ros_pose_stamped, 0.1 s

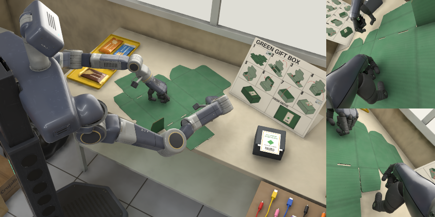R 674 -173 22, 6 11 -99, 52 85 12, 20, tips 16 22 106, 17 71 107, 6 43 74, -10 40 66, -22 39 59. L 546 46 -6, 1 -1 -100, -62 78 -1, 11, tips 16 -28 102, 18 -65 103, 6 -43 73, -10 -41 65, -21 -40 58. Base. Camera -227 -1014 1263, 43 56 -71, 81 -59 2
right_pose: {position: {x: 0.6745, y: -0.1732, z: 0.0221}, orientation: {x: 0.272, y: 0.960, z: 0.060, w: 0.013}}
right_gripper: {position: 0.0200}
right_thumb: {thumb_x: 0.0164, thumb_y: 0.0222, thumb_z: 0.1064}
right_index: {index_x: 0.0167, index_y: 0.0712, index_z: 0.1074}
right_middle: {middle_x: 0.0060, middle_y: 0.0432, middle_z: 0.0743}
right_ring: {ring_x: -0.0100, ring_y: 0.0399, ring_z: 0.0662}
right_little: {little_x: -0.0217, little_y: 0.0393, little_z: 0.0595}
left_pose: {position: {x: 0.5463, y: 0.0460, z: -0.0056}, orientation: {x: -0.329, y: 0.944, z: -0.005, w: 0.004}}
left_gripper: {position: 0.0108}
left_thumb: {thumb_x: 0.0159, thumb_y: -0.0282, thumb_z: 0.1021}
left_index: {index_x: 0.0181, index_y: -0.0647, index_z: 0.1033}
left_middle: {middle_x: 0.0061, middle_y: -0.0434, middle_z: 0.0728}
left_ring: {ring_x: -0.0095, ring_y: -0.0407, ring_z: 0.0646}
left_little: {little_x: -0.0213, little_y: -0.0395, little_z: 0.0580}
base: {forward: 0.0000, left: 0.0000, turn_left: 0.000}

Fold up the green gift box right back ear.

right_pose: {position: {x: 0.6769, y: -0.1738, z: 0.0022}, orientation: {x: 0.273, y: 0.960, z: 0.058, w: 0.016}}
right_thumb: {thumb_x: 0.0164, thumb_y: 0.0223, thumb_z: 0.1063}
right_index: {index_x: 0.0165, index_y: 0.0712, index_z: 0.1074}
right_middle: {middle_x: 0.0060, middle_y: 0.0434, middle_z: 0.0741}
right_ring: {ring_x: -0.0100, ring_y: 0.0400, ring_z: 0.0657}
right_little: {little_x: -0.0215, little_y: 0.0393, little_z: 0.0595}
left_pose: {position: {x: 0.5443, y: 0.0475, z: -0.0208}, orientation: {x: -0.330, y: 0.944, z: 0.000, w: -0.001}}
left_gripper: {position: 0.0188}
left_thumb: {thumb_x: 0.0171, thumb_y: -0.0235, thumb_z: 0.1061}
left_index: {index_x: 0.0174, index_y: -0.0701, index_z: 0.1071}
left_middle: {middle_x: 0.0061, middle_y: -0.0435, middle_z: 0.0725}
left_ring: {ring_x: -0.0095, ring_y: -0.0407, ring_z: 0.0647}
left_little: {little_x: -0.0211, little_y: -0.0395, little_z: 0.0580}
base: {forward: 0.0000, left: -0.0001, turn_left: 0.000}
